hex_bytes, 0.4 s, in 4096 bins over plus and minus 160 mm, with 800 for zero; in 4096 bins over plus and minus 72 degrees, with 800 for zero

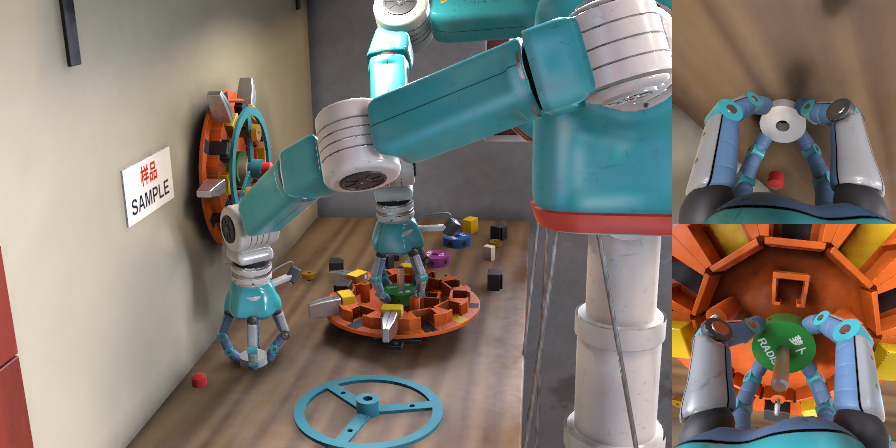R 84 523 1337, 5 100 5, -79 7 -61, 48, tips 0 -31 123, 31 0 123, 0 31 123, -31 0 123. L -152 578 1232, -5 100 6, 100 4 5, 34, tips 0 22 123, 24 0 123, 0 -26 123, -24 0 123. Base. Camera 592, -1 29 96, 100 5 0

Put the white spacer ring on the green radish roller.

80280482C80080080095C80073E8338E980083C80090784B709800848800800800800800800D77800800800800800800800800800800800800800800800
